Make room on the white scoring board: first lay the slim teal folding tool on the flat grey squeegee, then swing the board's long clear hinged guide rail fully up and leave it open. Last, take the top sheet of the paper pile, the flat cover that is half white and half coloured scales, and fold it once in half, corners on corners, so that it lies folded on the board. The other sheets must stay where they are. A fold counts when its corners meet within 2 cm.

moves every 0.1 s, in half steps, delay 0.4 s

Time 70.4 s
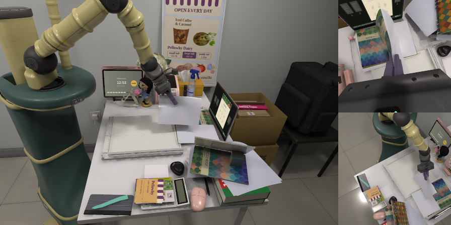C533 R510628466559579484502479402002e453512445

R420502461462496499500
R420512469465496498500
R422526485466496499500
R441544511477496500500
R461560533487498500500
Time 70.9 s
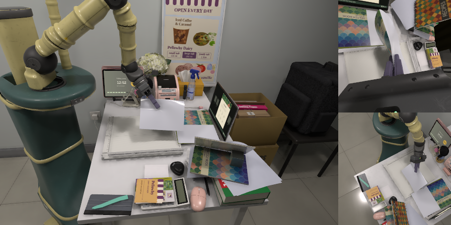C533 R489628455561569462506447415002e453513455

R475568540
R482568538
R490564522
R496558505
R500550494e515558501
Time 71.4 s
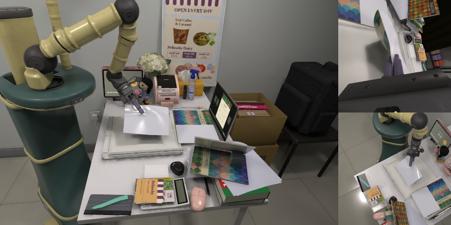C533 R473637455563560451508431428002e460529470

R501540492e513548494
R500524494
hold
hold
hold
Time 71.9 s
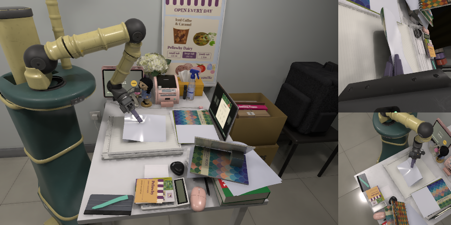C533 R471655459563559450508431428002e466550478

R499494502500500500528
R499488502500500500540
R498482506500500500540
R499476510500500500540
R498472512500500500540
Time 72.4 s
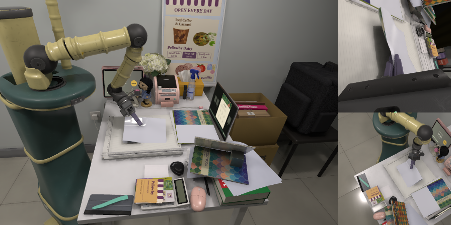C533 R471657459563559450508431428002e466551478

R498472512500502500540
R502478505506516494528
R508484496515532488500
R512486491521544484500
R512484489524554479500
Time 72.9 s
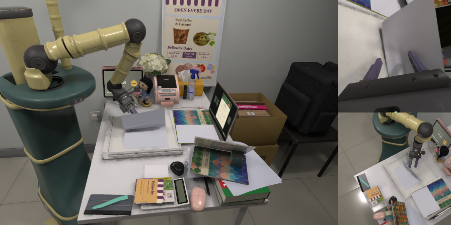C533 R471651461563559450508431428092e464544479

R512484491525558477500e506480460
R511484493524558479500e505480457
R510486491524556479500
R509486493524556479500
R511486493524556479500
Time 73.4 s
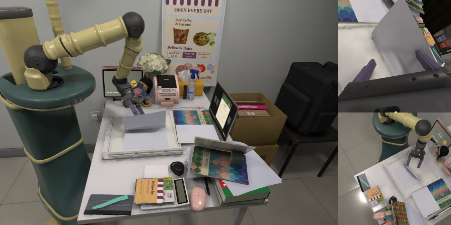C533 R473646460551560439470445422110e464538471

R511486493527556478500
R510486495527558478500e496478450
R510486495524558479500e496480450
R514488484524554481500e493480447
R515494469521548482500e493482442
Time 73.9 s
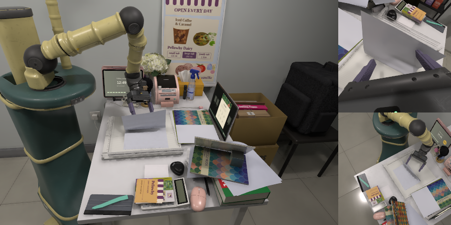C533 R476642458528568432423473441110e464532460

R515508446515530488500
R513524428506512496500
R510540429
R506550441
R506554453
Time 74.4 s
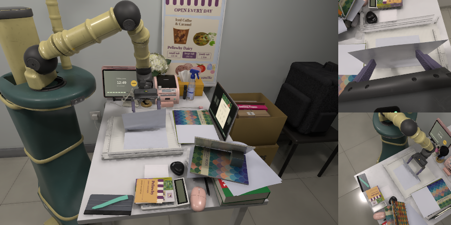C533 R480640453509579440401499483110e463527445

R504556463
R503552480e516544484
R501546492
R499542497
R500536500
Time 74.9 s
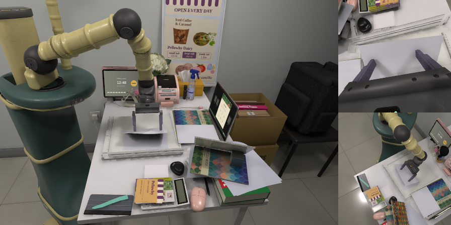C533 R482652436508580440401499485110e466537437

R500522500
hold
hold
R503508486502496501500
R505508468502492501500
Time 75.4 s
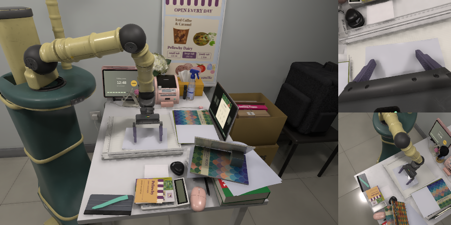C533 R483663434509580440401500485110e469546437

R506508458501492503500
R506508458502492501500
R506508460500492500500
R506504464499492502500
R504484476
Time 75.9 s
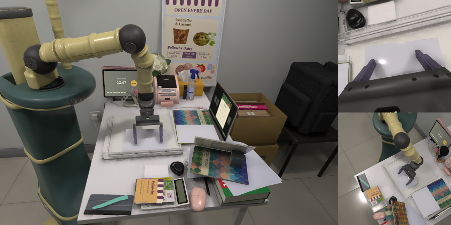C533 R484663431511580441402500482110e468544434

R500462494e486464486
R489458530500504500500
R481468561500508500500
R478484579500510500500
R477496577500510500500
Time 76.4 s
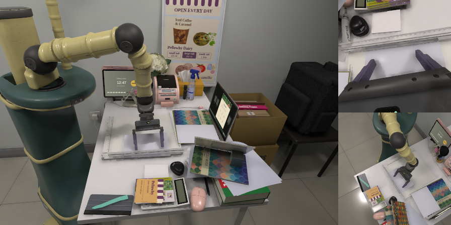C533 R485661423514580441403500476110e466540430

R481508561500508500500
R487516542
R492526523500502500500
R497532508
R499532502e510532501
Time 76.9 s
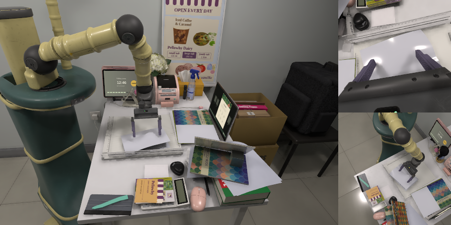C533 R480656440510580441401500483110e467539442

R500528500e508528494
R500518500
hold
hold
R500508500
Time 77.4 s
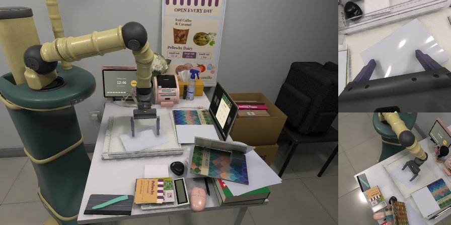C533 R479663444509580440401500485110e470546444

R500488500
R499462502
R498436512
R495424526
R495426538
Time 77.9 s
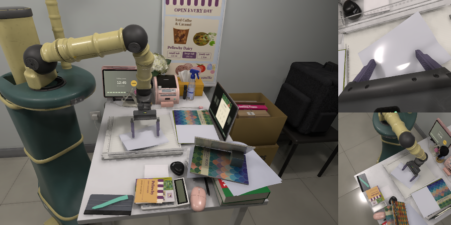C533 R479663444509579440401500485110e470545444

R493436544e480454514
R494450536
R496466524
R500482513
hold
